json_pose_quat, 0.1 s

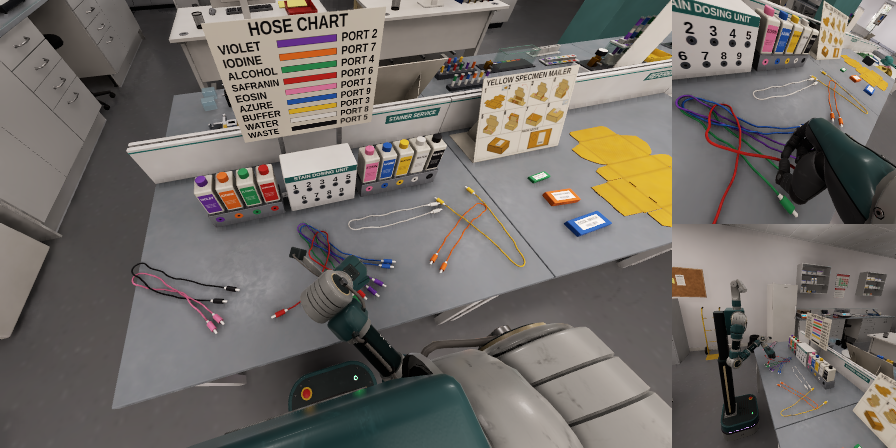R 352 -97 894, 18 13 -98, 50 -87 -2, 0, tips 17 41 107, 19 54 108, 7 45 63, -10 41 57, -22 41 51. Base. Head -15 56. Camera 119 -21 1512, 54 -14 -83, -26 -97 0
{"arm": {"position": [0.352, -0.097, 0.894], "rotation": [0.039, -0.961, -0.254, -0.104], "gripper": 0.000, "thumb": [0.017, 0.041, 0.107], "index": [0.019, 0.054, 0.108], "middle": [0.007, 0.045, 0.063], "ring": [-0.010, 0.041, 0.057], "little": [-0.022, 0.041, 0.051]}, "base": [0.000, 0.000, 0.000], "head": [-0.262, 0.978]}

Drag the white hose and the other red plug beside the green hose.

{"arm": {"position": [0.341, -0.055, 0.873], "rotation": [0.030, -0.979, -0.169, -0.106], "thumb": [0.020, 0.059, 0.094], "index": [0.023, 0.038, 0.097], "ring": [-0.010, 0.042, 0.056], "little": [-0.021, 0.041, 0.051]}}
